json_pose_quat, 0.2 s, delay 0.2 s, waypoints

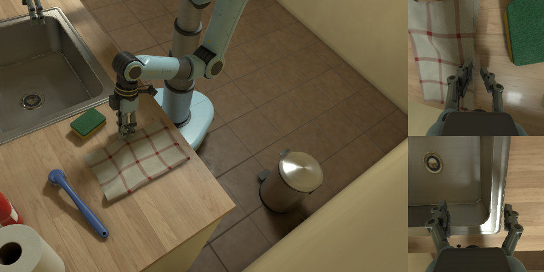R 554 -242 52, 16 0 -99, 0 -100 0, 104. L 505 365 22, 23 24 -94, 1 -97 -25, 20. Camera 747 888 900, -43 -36 -83, -80 58 17
{"right": {"position": [0.554, -0.242, 0.052], "rotation": [0.001, 0.997, 0.000, 0.083], "gripper": 0.104}, "left": {"position": [0.505, 0.365, 0.022], "rotation": [0.123, -0.985, 0.010, -0.116], "gripper": 0.020}}

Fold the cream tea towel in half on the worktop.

{"right": {"rotation": [0.004, 0.997, 0.000, 0.076]}, "left": {"position": [0.504, 0.352, 0.060], "rotation": [0.035, -0.993, 0.000, -0.114], "gripper": 0.026}}
